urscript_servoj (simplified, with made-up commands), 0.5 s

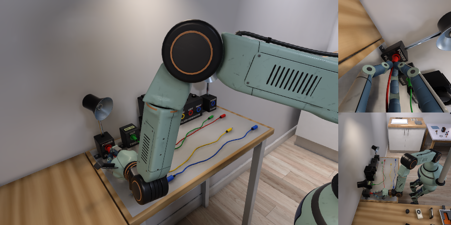R joints -42 60 102 43 -74 47, 561 324 49, 98 0 -18, 9 -86 50, 0, tips 0 -13 147, 5 2 149, -5 2 149. Torso joints 279. Base. Camera -32 488 494, 73 -51 -46, -60 -80 -6
servoj([-0.7248, 1.0474, 1.7786, 0.7563, -1.2888, 0.8270])
rq_move(255)
set_thumb([0.000, -0.013, 0.147])
set_index([0.005, 0.002, 0.149])
set_middle([-0.005, 0.002, 0.149])
set_torso([0.279])
set_base([0.000, 0.000, 0.0000])

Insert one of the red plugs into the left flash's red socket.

servoj([-0.7072, 1.0540, 1.7441, 0.7436, -1.2624, 0.8114])
set_thumb([0.000, -0.006, 0.144])
set_index([-0.007, -0.004, 0.142])
set_middle([0.008, -0.004, 0.142])
set_base([0.000, 0.000, -0.0003])
